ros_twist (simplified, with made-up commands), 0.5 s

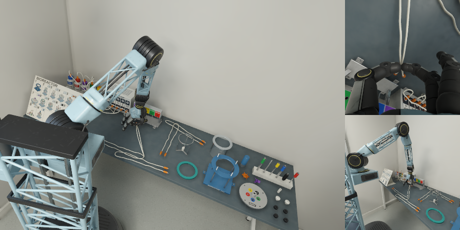R 628 -175 880, 1 6 -100, -46 88 4, 0, tips 0 -15 159, 30 95 176, 0 6 162, -30 94 176. Base. Camera -588 -432 2015, 78 1 -62, 15 -97 17

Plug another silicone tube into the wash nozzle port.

twist: {linear: {x: -0.043, y: 0.127, z: -0.097}, angular: {x: 0.00, y: -0.02, z: 0.51}}
gripper: {position: 0.000}
thumb: {thumb_x: 0.000, thumb_y: 0.000, thumb_z: 0.000}
index: {index_x: 0.000, index_y: 0.000, index_z: 0.000}
middle: {middle_x: 0.000, middle_y: 0.000, middle_z: 0.000}
ring: {ring_x: 0.000, ring_y: 0.000, ring_z: 0.000}
cmd_vel: {linear: {x: 0.000, y: 0.000}, angular: {z: 0.000}}
